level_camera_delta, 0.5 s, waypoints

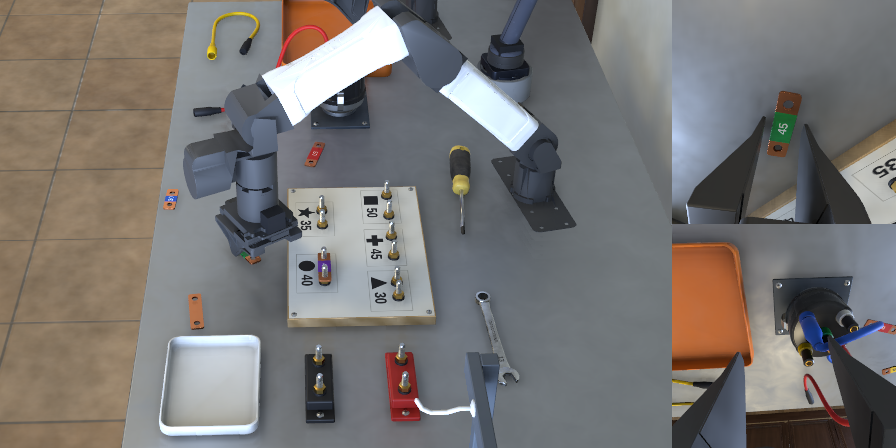R 36 876 1715, -7 100 -6, 22 -5 -97, 75. L -128 1021 1271, 0 100 0, 82 0 57, 33. Camera 1033, 0 61 79, 100 0 0

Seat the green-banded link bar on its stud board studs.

R500501500500500500500 L500500500500500500474
